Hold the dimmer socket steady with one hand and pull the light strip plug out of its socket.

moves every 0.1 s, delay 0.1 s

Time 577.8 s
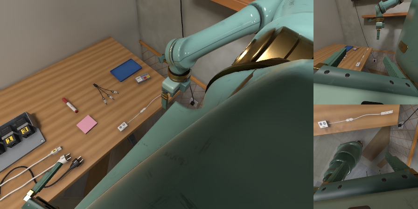C558 R516620333500600500566500575110e583538346 L446605262547506588584525453110e453601150

hold
L500499501
L499497505502499499500
L498492512506498497500e498505508
L496487520509496495500e495507512
L494482527511494492500e495509517
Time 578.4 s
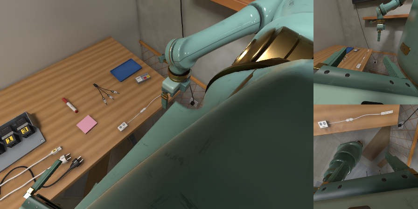C558 R516620333500600500566500575110e583538346 L445603266546500589586525456110e452603154

L491479533513492490500e495511524
L489477539513491488500e493513529
L488477545512490485500e490514535
L489480550510490483500e489512539
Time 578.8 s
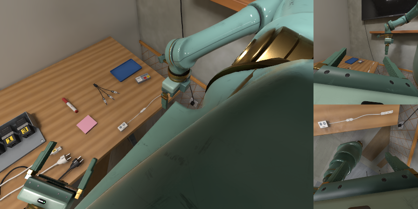C558 R516621333500600500566500575110e583538346 L442594282533477591594517470110e449609166

L491484554507490482500e488510543
L496491558502491482500e486508547
L504500562496493483500e484505549
L514508565490496485500e483500551
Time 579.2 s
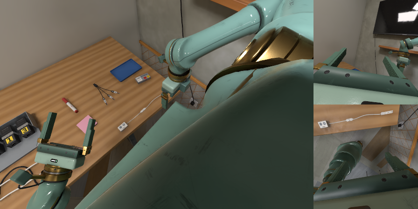C558 R516621333500600500566500575110e583538346 L439589302515464592598496482110e445612181

L525517564484500488500e482495552
L535526559479503493500e481491551
L543534552475505498500e481488550
L548540542473508503500e482484547
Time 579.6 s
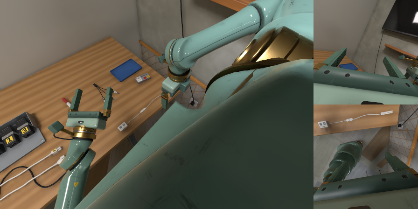C558 R516621333500600500566500575110e583539346 L452597332510486598596476486110e438609208

L549544531471510507500e483481545
L544546519471510511500e484479542
L536546509473510514500e485478538
L527543501475510515500e488478533
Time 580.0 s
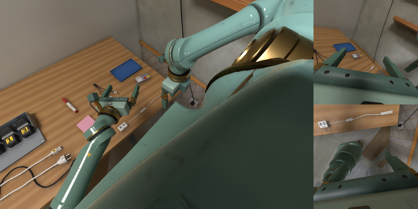C558 R516621333500600500566500575110e583539346 L471616343522527594597482482110e433601226

L519538496478510514500e491480529
L511531494482508513500e493482523
L505525493485506512500
L503517494489505509500
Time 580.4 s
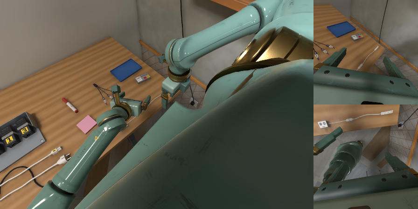C558 R516621333500600500566500575110e583539346 L478631342524556579596496474110e430594236

L501510495493503505500
hold
hold
hold
